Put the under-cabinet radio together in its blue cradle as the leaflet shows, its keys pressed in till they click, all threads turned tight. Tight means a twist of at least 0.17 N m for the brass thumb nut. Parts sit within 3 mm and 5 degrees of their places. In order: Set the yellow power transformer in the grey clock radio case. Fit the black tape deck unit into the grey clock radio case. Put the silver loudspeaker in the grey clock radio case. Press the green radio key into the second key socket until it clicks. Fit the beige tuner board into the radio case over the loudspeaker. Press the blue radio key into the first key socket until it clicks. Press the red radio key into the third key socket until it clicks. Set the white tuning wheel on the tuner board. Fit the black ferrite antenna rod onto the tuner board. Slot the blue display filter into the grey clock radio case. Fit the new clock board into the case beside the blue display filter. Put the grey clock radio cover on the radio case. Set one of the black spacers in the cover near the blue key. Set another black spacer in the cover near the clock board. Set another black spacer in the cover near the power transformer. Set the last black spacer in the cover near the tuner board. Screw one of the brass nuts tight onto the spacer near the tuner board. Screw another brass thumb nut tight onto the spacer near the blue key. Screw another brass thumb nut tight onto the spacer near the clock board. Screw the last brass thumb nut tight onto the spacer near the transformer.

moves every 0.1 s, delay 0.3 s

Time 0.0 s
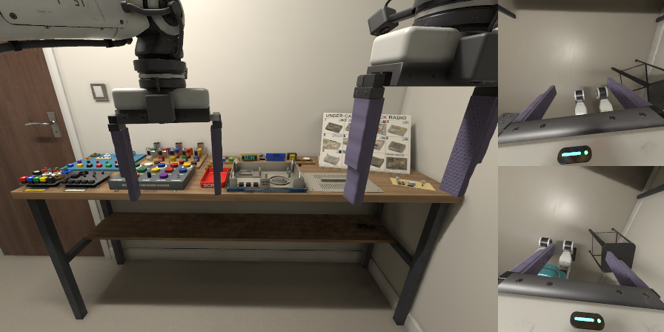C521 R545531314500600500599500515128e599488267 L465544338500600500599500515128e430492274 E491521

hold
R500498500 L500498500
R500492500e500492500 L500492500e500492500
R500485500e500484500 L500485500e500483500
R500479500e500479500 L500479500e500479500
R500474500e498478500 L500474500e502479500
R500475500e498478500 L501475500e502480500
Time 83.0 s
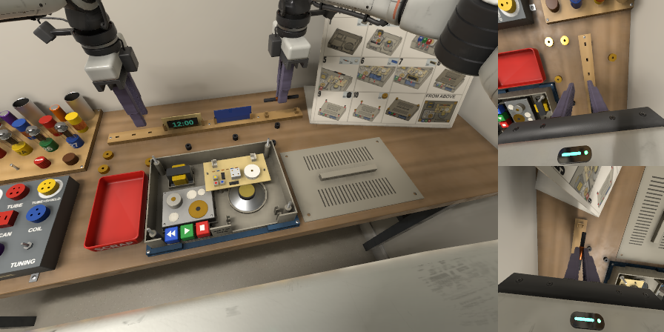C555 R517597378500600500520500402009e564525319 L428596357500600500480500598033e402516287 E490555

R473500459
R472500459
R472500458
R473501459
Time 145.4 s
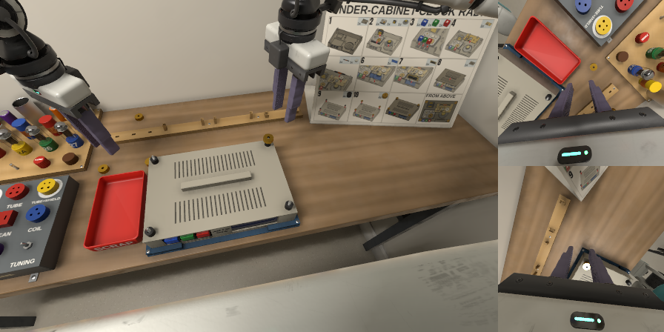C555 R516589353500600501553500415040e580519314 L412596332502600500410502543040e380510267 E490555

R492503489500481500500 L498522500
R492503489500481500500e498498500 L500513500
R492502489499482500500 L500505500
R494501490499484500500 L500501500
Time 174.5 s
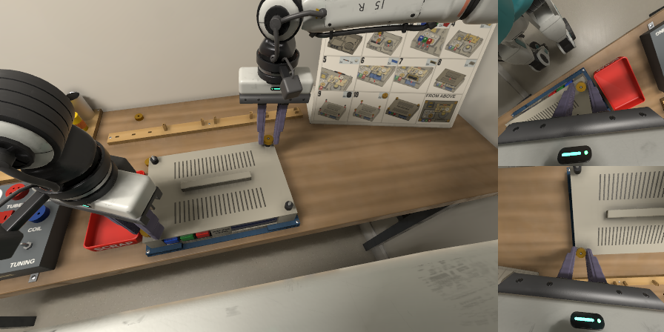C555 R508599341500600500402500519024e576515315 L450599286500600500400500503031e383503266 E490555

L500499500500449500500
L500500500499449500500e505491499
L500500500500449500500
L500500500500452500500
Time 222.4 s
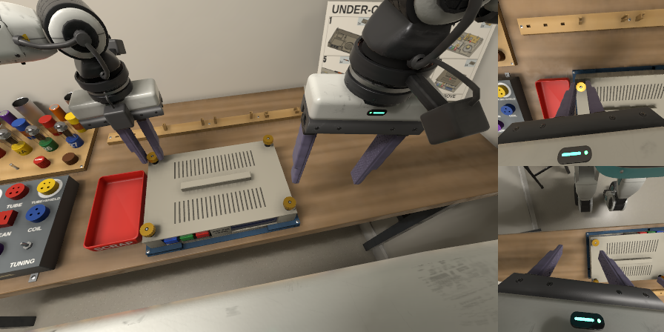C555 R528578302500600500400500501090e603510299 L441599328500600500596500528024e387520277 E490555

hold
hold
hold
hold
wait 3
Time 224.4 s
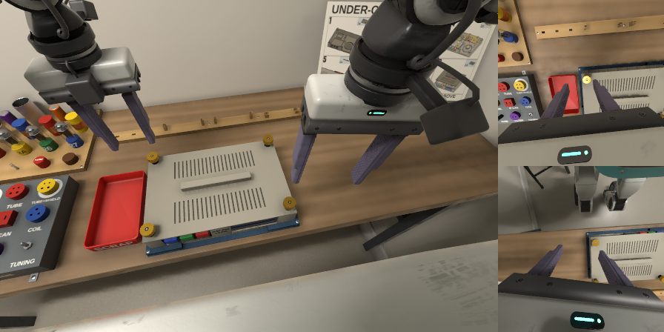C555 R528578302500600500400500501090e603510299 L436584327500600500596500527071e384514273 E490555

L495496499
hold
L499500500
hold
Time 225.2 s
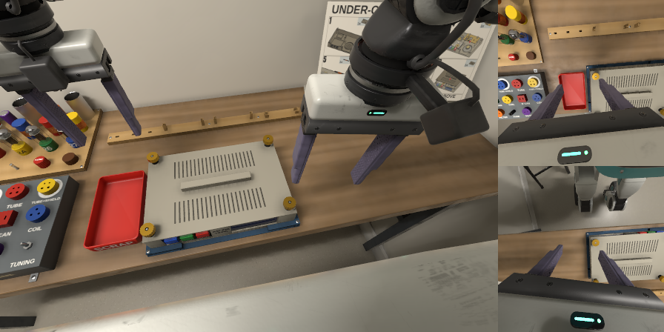C555 R528578302500600500400500501090e603510299 L429578325500600500596500527090e380513268 E490555

hold
hold
hold
hold
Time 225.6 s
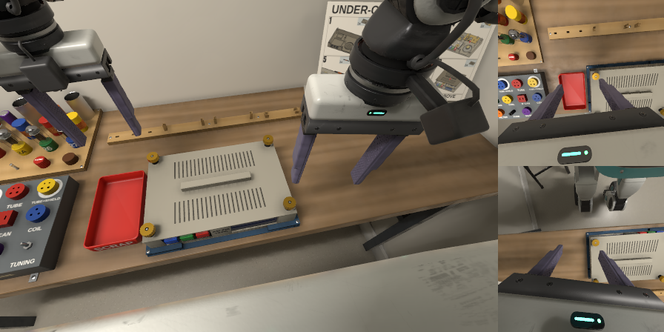C555 R528578302500600500400500501090e603510299 L429579325500600500596500527090e380513268 E490555

done
